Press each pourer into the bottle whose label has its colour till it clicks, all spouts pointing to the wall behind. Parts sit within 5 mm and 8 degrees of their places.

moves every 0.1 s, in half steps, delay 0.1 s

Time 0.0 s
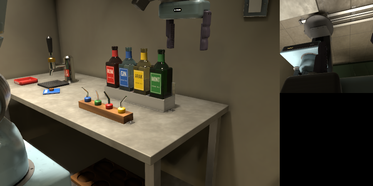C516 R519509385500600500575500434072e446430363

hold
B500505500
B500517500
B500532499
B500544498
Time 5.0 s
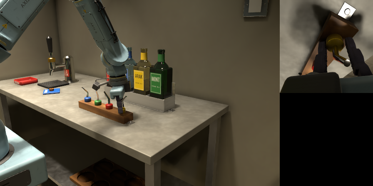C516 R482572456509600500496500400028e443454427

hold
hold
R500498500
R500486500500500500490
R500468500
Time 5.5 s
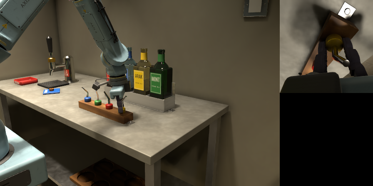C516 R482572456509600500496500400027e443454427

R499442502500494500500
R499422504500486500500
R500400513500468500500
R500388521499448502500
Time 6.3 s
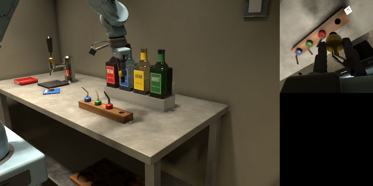C516 R483536463508600504544500410027e434440410

R526410574502428501500
R532420580502430501500
R540438583500438500500
R544458581500450500500
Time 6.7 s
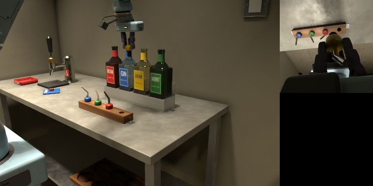C516 R488515479505600507584500446027e439443412

R543476570500468500500
R539490556500484500500
R529500540
R522504526
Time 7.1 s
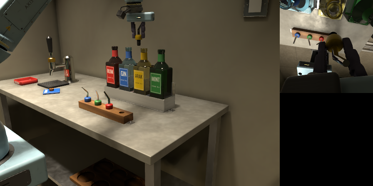C516 R497508494503600508595500470027e448454423

R511502512
hold
hold
R502502510
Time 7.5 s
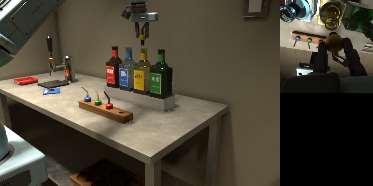C516 R499508497503600508595500470027e451459427

R507504519500498500500
R507510519
R507512511
R503516505
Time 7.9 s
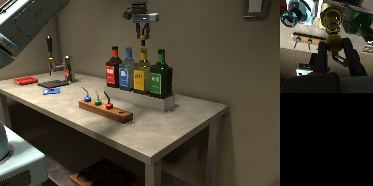C516 R501509500502600508596500471027e452462430

R500522503
R500528500
R501530498
R500530500
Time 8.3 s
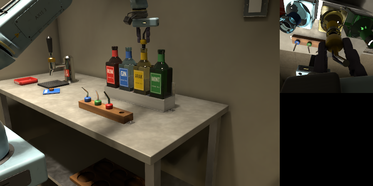C516 R501514501503600508596500471027e453463431

R500530500
R500528500
R500538500
R500540500
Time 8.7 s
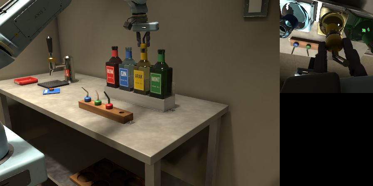C516 R501517501504599509596499471027e453462430

hold
R500526500
R500512500
R500502500
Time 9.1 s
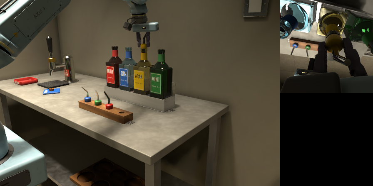C516 R501518501505599509596498471027e452462430

R500496500
R500494500
hold
hold
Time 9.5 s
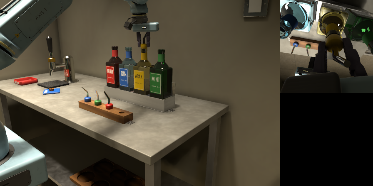C516 R501518501503600508596499471027e453463430

R498494499502500501519
hold
hold
hold
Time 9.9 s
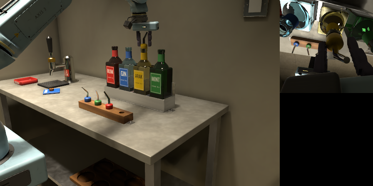C516 R501517501503600509596500471040e453462430

hold
hold
R498498496
R492494488
R483488470
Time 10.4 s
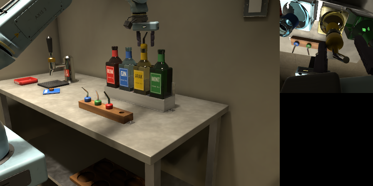C516 R501517501502600509596500471046e453462430

R477486449500498500500
R470492433500486500500
R459506424503468500500
R449524423506450500500
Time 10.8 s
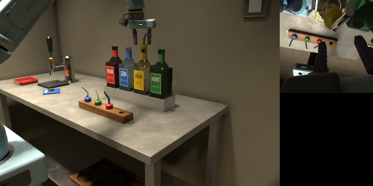C516 R496514491502600509597500475046e448452420

R442540423507436501500
R440552429509428502500
R440562434509424502500e503478437
R445570441507424504500
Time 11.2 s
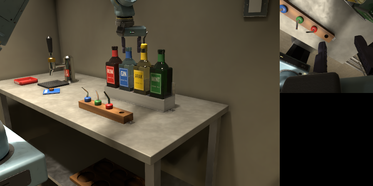C516 R484522474497599514598500520046e444442404

R453576447509426505500
R459580452508430506500
R470578461506440505500
R479572475505454504500
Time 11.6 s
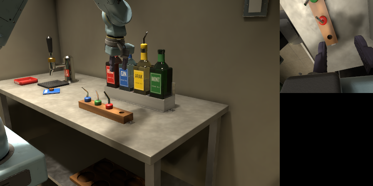C516 R473539462485598516572500569046e450442396

R484566484502470504500
R491552492499486502500
R495538496500496500500
R498522499
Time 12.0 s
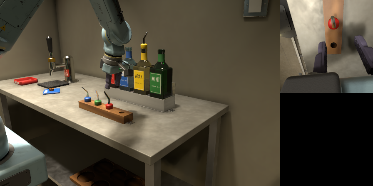C516 R470553458479597513553500585046e459448397

hold
hold
hold
hold
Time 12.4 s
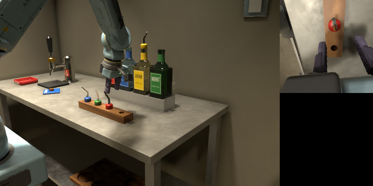C516 R470556458479597513553500585046e460449397

hold
R495514503
R489530507500498500500
R487548510
R485556511500498500500
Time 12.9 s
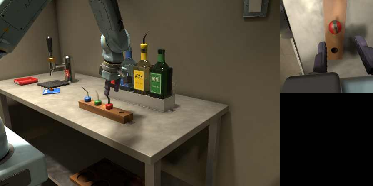C516 R469559459479597513553500585046e461450399

R489554509
R496546507500498500500
R502530504
R502516504500500500474
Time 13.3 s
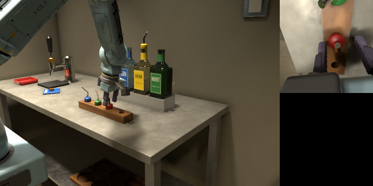C516 R466570461479597513552500586046e466457405

R502504501
hold
hold
hold
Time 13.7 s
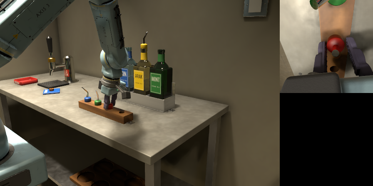C516 R467572461479597513552500586028e467458407

hold
R500498500
R500488500500500500490
R499472502
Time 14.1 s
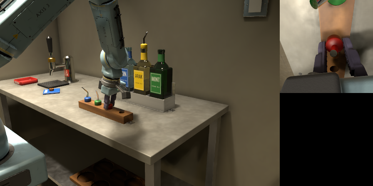C516 R467572461479597513552500586027e466458406

R499450502500504500500
R499430504500512500500
R493412515500528500500
R487404528500544500500
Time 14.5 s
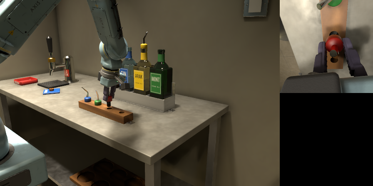C516 R467562462480597514555500583027e462452402

R481402544500558500500
R478404557500570500500
R476410566500574500500
R476420572500572500500
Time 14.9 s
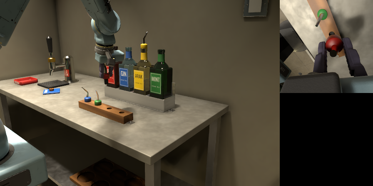C516 R463541471487597521585500553027e445441401

R479424581500572500500
R480430585500570500500
R484436591500570500500
R487442593500570500500
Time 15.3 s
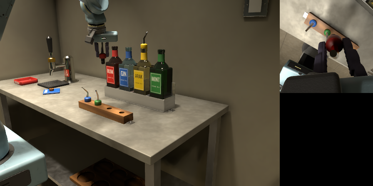C516 R458524488500597524600500501027e431438408

R493448599500570500500
R500454597500568500500
R508464593500554500500
R513474584500538500500
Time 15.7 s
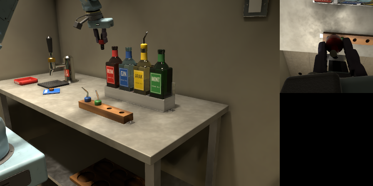C516 R456512508512597521587500451027e425443423

R519486568500522500500
R523494553501510498500
R523498535503504500500
R518500523
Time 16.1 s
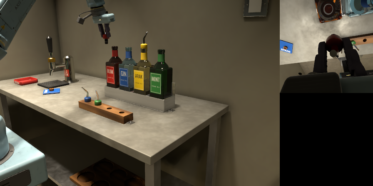C516 R460508524516597518576499435027e426454438

R509500511
hold
hold
hold
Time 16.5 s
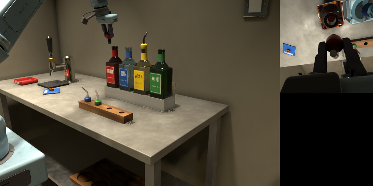C516 R462508527516597519576500435027e427458441

hold
R506500508
R513500516
R520504522
R520506522
